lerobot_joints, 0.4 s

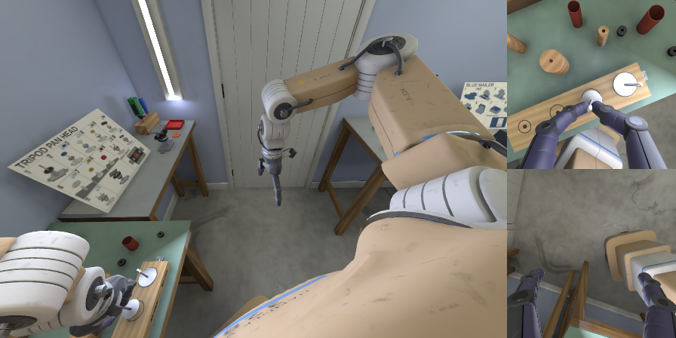R joints 115 45 -125 111 -68 10 -12, 367 -331 157, 0 0 -100, -97 26 0, 126, tips 0 -74 146, 0 74 147. L joints 106 3 -122 121 -69 -11 -31, 324 158 107, 22 14 -96, 55 -83 0, 1, tips 0 7 146, 0 -10 146. Torso joints 590. Base. Camera 84 -51 614, 58 -43 -69, -60 -80 0
{"right_j1.pos": 114.8, "right_j2.pos": 45.0, "right_j3.pos": -124.6, "right_j4.pos": 110.8, "right_j5.pos": -68.3, "right_j6.pos": 10.1, "right_j7.pos": -12.5, "right_grip.pos": 100, "right_thumb_x.pos": 0.0, "right_thumb_y.pos": -74.4, "right_thumb_z.pos": 146.1, "right_index_x.pos": 0.0, "right_index_y.pos": 73.7, "right_index_z.pos": 146.7, "left_j1.pos": 105.5, "left_j2.pos": 2.7, "left_j3.pos": -121.7, "left_j4.pos": 121.4, "left_j5.pos": -68.9, "left_j6.pos": -10.6, "left_j7.pos": -31.0, "left_grip.pos": 1, "left_thumb_x.pos": 0.0, "left_thumb_y.pos": 7.1, "left_thumb_z.pos": 145.8, "left_index_x.pos": 0.0, "left_index_y.pos": -10.3, "left_index_z.pos": 146.4, "t1.pos": 590.1, "forward.pos": 0.0, "left.pos": 0.0, "turn_left.pos": 0.0}

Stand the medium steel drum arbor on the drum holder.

{"right_j1.pos": 114.8, "right_j2.pos": 44.9, "right_j3.pos": -124.6, "right_j4.pos": 110.7, "right_j5.pos": -68.3, "right_j6.pos": 10.1, "right_j7.pos": -12.5, "right_grip.pos": 100, "right_thumb_x.pos": 0.0, "right_thumb_y.pos": -74.4, "right_thumb_z.pos": 146.1, "right_index_x.pos": 0.0, "right_index_y.pos": 73.6, "right_index_z.pos": 146.8, "left_j1.pos": 104.9, "left_j2.pos": 4.3, "left_j3.pos": -123.1, "left_j4.pos": 123.4, "left_j5.pos": -66.8, "left_j6.pos": -15.0, "left_j7.pos": -42.4, "left_grip.pos": 0, "left_thumb_x.pos": 0.0, "left_thumb_y.pos": -1.3, "left_thumb_z.pos": 142.1, "left_index_x.pos": 0.0, "left_index_y.pos": 2.3, "left_index_z.pos": 141.3, "t1.pos": 590.1, "forward.pos": 0.1, "left.pos": 0.0, "turn_left.pos": 0.0}
